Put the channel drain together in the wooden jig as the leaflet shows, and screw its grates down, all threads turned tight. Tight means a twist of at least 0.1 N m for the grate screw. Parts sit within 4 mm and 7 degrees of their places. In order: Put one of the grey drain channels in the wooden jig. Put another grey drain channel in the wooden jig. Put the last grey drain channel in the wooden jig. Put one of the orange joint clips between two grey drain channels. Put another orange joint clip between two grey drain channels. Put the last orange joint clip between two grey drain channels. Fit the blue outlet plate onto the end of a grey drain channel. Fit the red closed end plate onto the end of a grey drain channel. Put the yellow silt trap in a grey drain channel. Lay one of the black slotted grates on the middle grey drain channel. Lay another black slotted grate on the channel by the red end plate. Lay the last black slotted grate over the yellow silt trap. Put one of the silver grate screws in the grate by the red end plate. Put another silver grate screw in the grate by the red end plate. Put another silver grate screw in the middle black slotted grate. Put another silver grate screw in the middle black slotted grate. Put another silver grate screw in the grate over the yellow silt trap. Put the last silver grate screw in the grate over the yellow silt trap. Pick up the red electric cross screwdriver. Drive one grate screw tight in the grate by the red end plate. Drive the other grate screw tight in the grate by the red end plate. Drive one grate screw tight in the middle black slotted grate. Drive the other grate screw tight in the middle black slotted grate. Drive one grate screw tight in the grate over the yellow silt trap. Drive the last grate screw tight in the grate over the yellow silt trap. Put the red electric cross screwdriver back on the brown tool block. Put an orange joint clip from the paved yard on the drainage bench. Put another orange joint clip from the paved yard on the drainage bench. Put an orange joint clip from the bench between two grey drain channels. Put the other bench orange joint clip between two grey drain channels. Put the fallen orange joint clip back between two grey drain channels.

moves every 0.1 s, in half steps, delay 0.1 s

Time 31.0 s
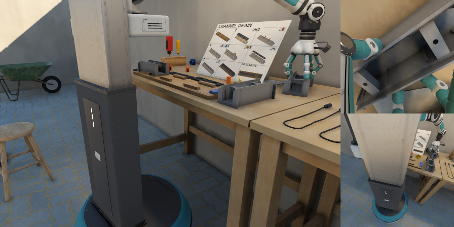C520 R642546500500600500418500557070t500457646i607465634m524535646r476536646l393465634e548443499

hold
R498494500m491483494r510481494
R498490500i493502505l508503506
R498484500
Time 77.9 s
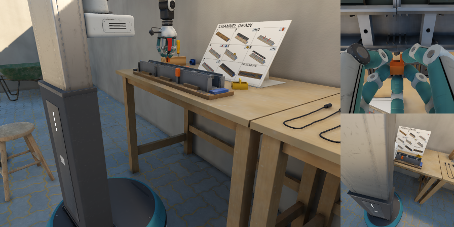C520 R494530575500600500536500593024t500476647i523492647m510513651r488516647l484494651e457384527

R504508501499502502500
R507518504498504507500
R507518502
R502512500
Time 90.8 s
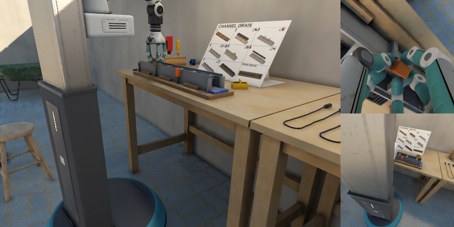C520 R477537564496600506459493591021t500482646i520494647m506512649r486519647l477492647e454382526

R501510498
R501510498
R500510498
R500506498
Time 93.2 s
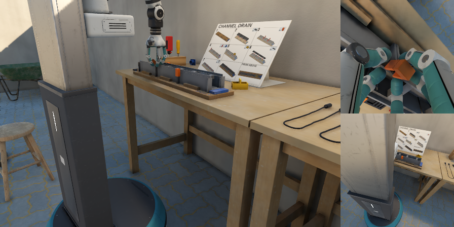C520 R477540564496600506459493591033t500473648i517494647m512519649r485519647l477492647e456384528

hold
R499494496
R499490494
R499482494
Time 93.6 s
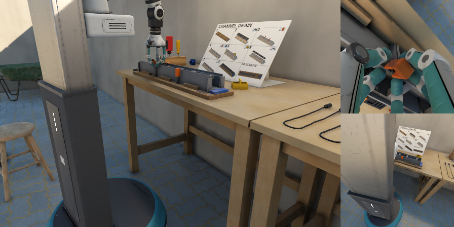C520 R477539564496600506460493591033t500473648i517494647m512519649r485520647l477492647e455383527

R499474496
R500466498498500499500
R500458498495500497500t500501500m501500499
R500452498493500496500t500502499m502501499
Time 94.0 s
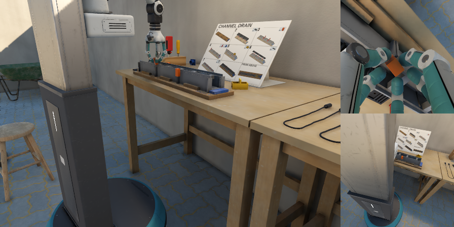C520 R477532564497600504459495591033t500473648i517494647m512519649r486520647l477492647e451380522

R500454498493500496500
R500468498495500497500m502501499
R501484498498500499500m501500499
R501494498
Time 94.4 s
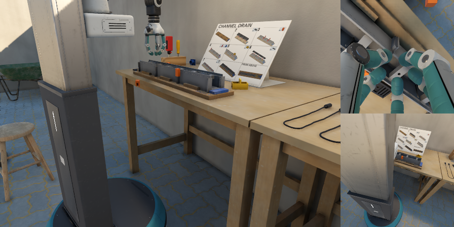C520 R477525564500600500459500591033t500475647i517494647m514520647r486519647l477492647e447377518

hold
R500498498
hold
hold
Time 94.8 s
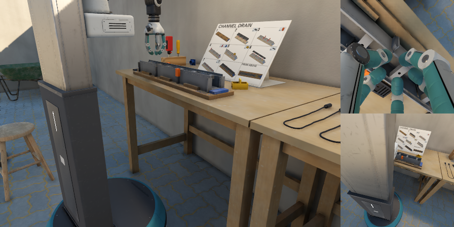C520 R477525564499600500459500591032t500475647i517494647m514520647r486519647l477492647e446377518

hold
hold
Rt500495502i509497503m503504502r497504502l493498503
Rt500477506i534489507m514519506r486519506l466489506
Rt500454505i561480502m525535504r475535504l443482501
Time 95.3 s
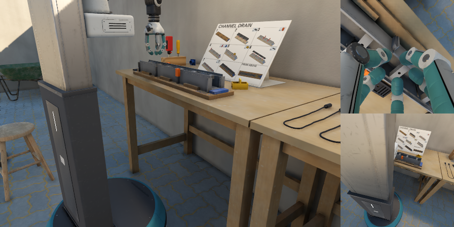C520 R477525564499600500459500591046t500468650i527491651m518525650r482525650l468489651e446377518

Rt500451500i578475485m532544499r468544499l429478486
Rt500460495m526536495r474536495l440481476
Rt500476494m516522494r483523494
Rt500487496i513496491
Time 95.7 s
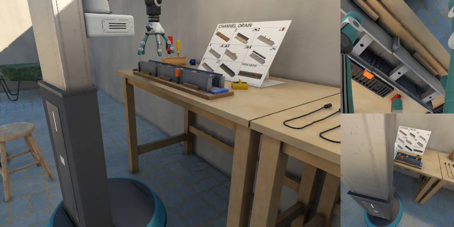C520 R477525564499600500459500591155t500414649i601467639m550569649r450569649l394466635e446377518

Ri512496490l494498495
Rr499501499l497499498
R487498499498502500500t500501500
R470496504494504501500
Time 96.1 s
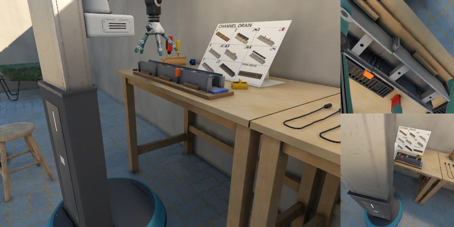C520 R476525564499600499460500592158t500409647i612463630m552572647r447573647l387463629e446377518

R449492511491506504500t500501500
R429488514488506509500
R413490516484508510500
R407494517482510511500
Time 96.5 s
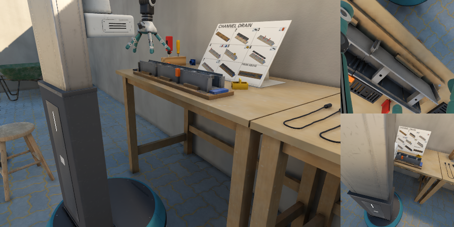C520 R461523567494599490465507593158t500410647i613463629m552572647r447573647l387463629e441377521

R406500520482510511500
R406506520480510511500
R406512520480510511500
R406514520482510511500
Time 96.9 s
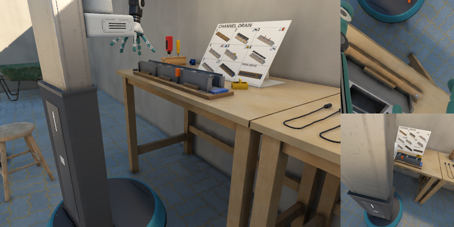C520 R442524572487597478470518594158t500410647i613463629m552572647r447573647l387463629e437379528

R406516520482510511500
R404516520482510511500
R404516520480510509500
R406516518480510509500
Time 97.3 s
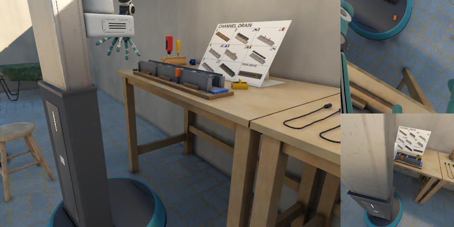C520 R419528577478590463476531592158t500410647i613463629m552572647r447573647l387463629e430387542

R411516516482508509500
R420514516484508508500
R437510512487506507500
R456508507491504504500
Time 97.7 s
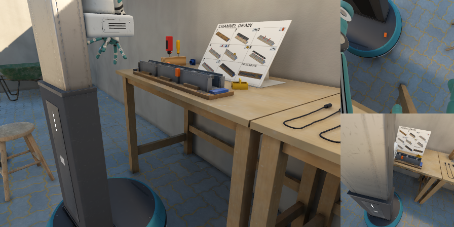C520 R401531581471584453479542588158t500410647i613463629m552572647r447573647l387463629e423395551

R476504504
hold
R500498498500502502500
hold
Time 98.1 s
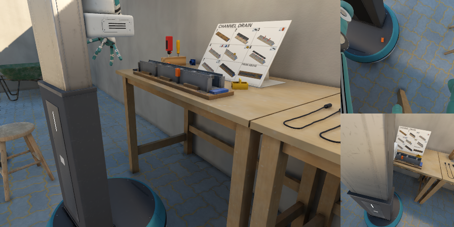C520 R398532581470582452480544588158t500410647i613463629m552572647r447573647l387463629e422397553

Rt500502500m500499500r501499500
Rm497495502r504495502
Rt500521506m492489504r508489504
Rt500521506m492489504r508489504
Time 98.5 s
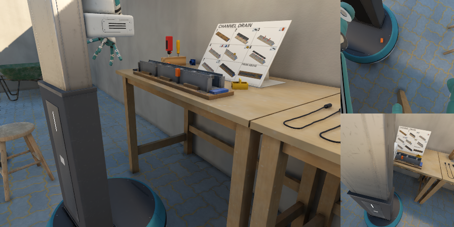C520 R398532581469582452480544588152t500416648i613463629m550568649r451568648l387463629e422397553

Rt500521505m492489503r508489503
Rt500525502m492489503r508489503
Rt500528499m492489502r508489502
Rt500528496m492489501r508489501
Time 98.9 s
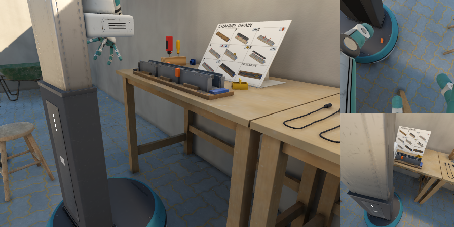C520 R398532581469582452480544588108t500449653i613463629m540554652r460555652l387463629e422397553

Rt500527493m492489501r508489501
Rt500526491m492489500r508489500
Rt500524488m492489499r508489499
Rt500522488m492489499r508489499
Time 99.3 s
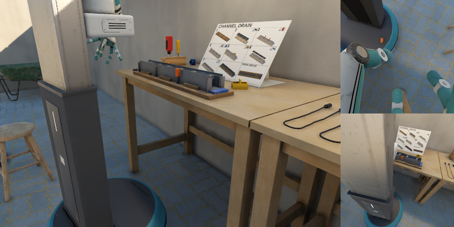C520 R398532581469582452480544588063t500483643i613463629m530541653r470541652l387463629e422397553

Rt500518489m492490498r508489498
Rt500515491m494491498r507491498
Rt500513491m495494498r505493498 B494500500
Rt500513491m497495498r503495498 B481500500
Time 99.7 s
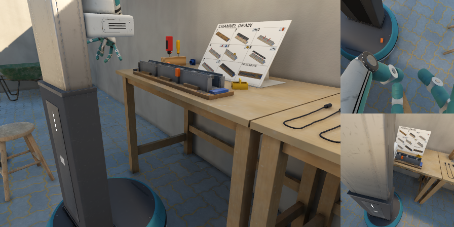C520 R398532581469582452480544588036t500504630i613463629m522530650r478530650l387463629e421397552

Rt500512491m497496498r502496498 B465500500
Rt500511490m498497498r502497498 B454500501
Rt500511489m498497498r502497498 B449500501
Rt500510489m498498498r502498498 B452500500
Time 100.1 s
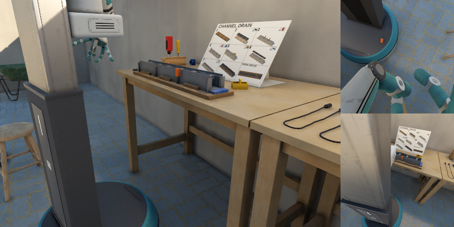C520 R383532567470582452480544588039t500519618i613463629m519526648r481526648l387463629e408396539

Rt500510489 B461500500
Rt500506491 B476500500
Rt500503492
Rt500501492
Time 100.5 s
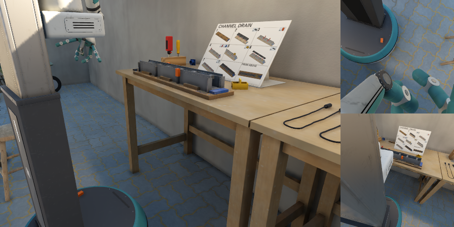C520 R374532559470583452480543588043t500528607i613463629m518525647r482524647l387463629e400397531

hold
Rt500500497
hold
hold
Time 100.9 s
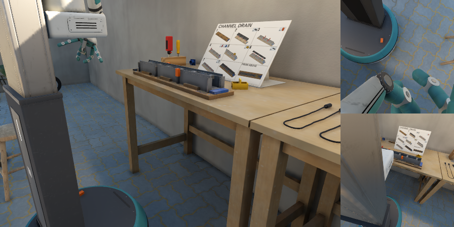C520 R376532560469582452480544588043t500528600i613463629m518525647r482524646l387463629e400397532

hold
hold
R495518495498504499500
R487542491495508497500
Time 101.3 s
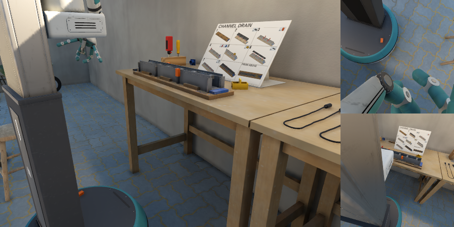C520 R376532560469582452480544588043t500528600i613463629m518525647r482524646l387463629e400397532

R482568486493510496500
R477584483492514494500
R475594482492516492500
R474598478490516492500
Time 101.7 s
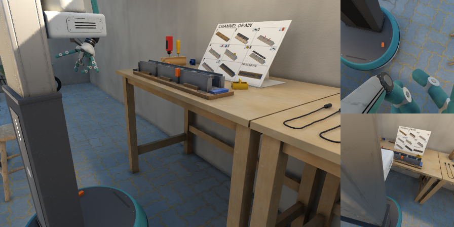C520 R370552557468580449492551586043t500528600i613463629m518525647r482524646l387463629e396411542

R477598473490516492500
R481594468492516492500
R488590460492516492500
R492588454490516492500
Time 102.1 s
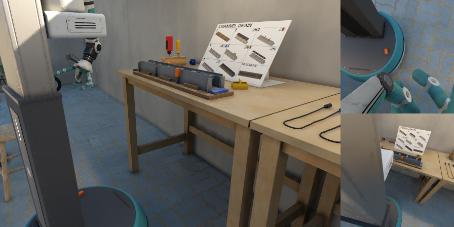C520 R366573550467578446505558581043t500528600i613463629m518525647r482525646l387463629e392428550

R499582447490516492500
R505576441492516492500
R510570435492516494500
R514566432492514494500
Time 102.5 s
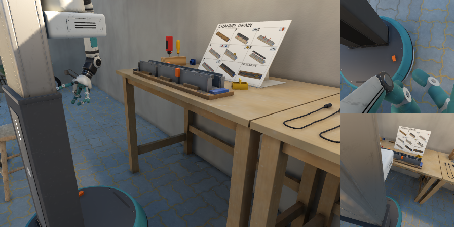C520 R366591538464575444518564575043t500528600i613463629m518525647r482525646l387463629e392443554

R519560429492512492500
R521556429492512492500
R523554428492512494500
R522552426492512494500
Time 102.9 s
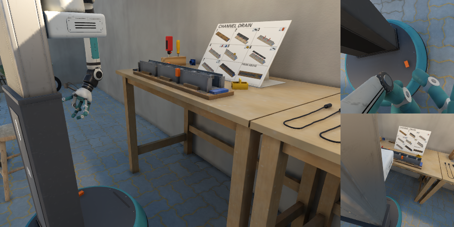C520 R370604522463573442529568568043t500528600i613463629m518525647r482525646l387463629e394456556

R521552429492512492500
R520548433492512494500
R515538447495508495500
R511526464497506495500
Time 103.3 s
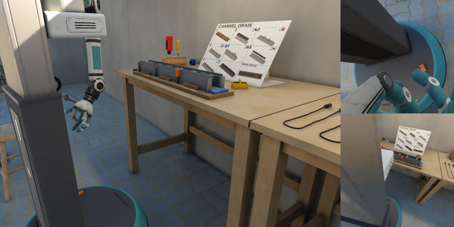C520 R374615508462571441537570561043t500528600i613463629m518525647r482524646l387463629e398469555

R506512482
hold
hold
hold
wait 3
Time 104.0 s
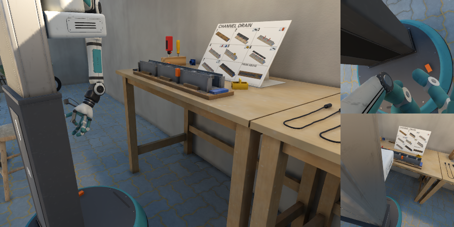C520 R375616506462571441539570560043t500528600i613463629m518525647r482524646l387463629e398471555

R502498500
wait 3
Ri498501502m497495501r503495501l497499497
Ri489504509m494491496r507491495l509503508
Rm493490495r507490495l511503509
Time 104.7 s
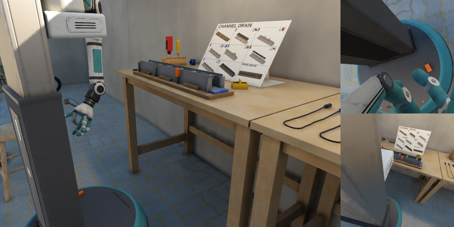C520 R375616506462571441539570560040t500528600i612464630m517523647r483523647l386463628e399470555

Ri489504508m493490495r507490495l511503509
Ri488504508m493491494r507491494l510503507
Ri488504507m493491494r507491494l510503506
Ri488504507m494491493r506491493l509503506
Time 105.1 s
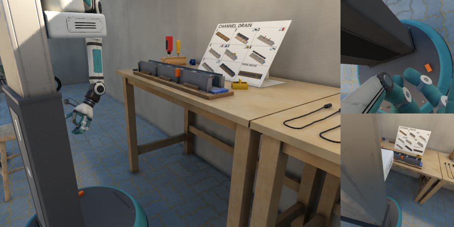C520 R375616506462571441539570560020t500528600i597469641m508511640r493510640l400467639e399470555

Ri490503505m494492493r506492493l508503504
Ri493502503m493492492r507492492l506502503
Rm492493492r508493492
Ri496501501m492494492r508494492l504502502
